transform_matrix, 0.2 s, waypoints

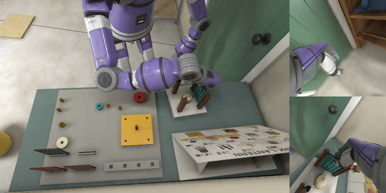R 460 109 957, 2 11 -99, 26 96 11, 0, tips 16 38 124, 24 53 126, 6 53 125, -10 43 56. L 168 302 471, -5 -6 -100, -64 -77 8, 40, tips 15 -19 124, 21 -74 125, 4 -74 125, -12 -75 122. Base. Camera 682 -299 1572, -41 22 -89, 43 90 2
right matrix: -0.965 0.262 0.022 0.460 0.263 0.959 0.107 0.109 0.007 0.109 -0.994 0.957; gripper: 0.000; thumb: 0.016 0.038 0.124; index: 0.024 0.053 0.126; middle: 0.006 0.053 0.125; ring: -0.010 0.043 0.056
left matrix: 0.770 -0.636 -0.055 0.168 -0.638 -0.768 -0.062 0.302 -0.003 0.082 -0.997 0.471; gripper: 0.040; thumb: 0.015 -0.019 0.124; index: 0.021 -0.074 0.125; middle: 0.004 -0.074 0.125; ring: -0.012 -0.075 0.122
base: 0.000 0.000 0.000

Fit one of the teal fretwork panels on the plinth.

right gripper: 0.001; middle: 0.007 0.053 0.126
left matrix: 0.770 -0.635 -0.055 0.168 -0.638 -0.768 -0.062 0.302 -0.003 0.082 -0.997 0.471; middle: 0.004 -0.075 0.125
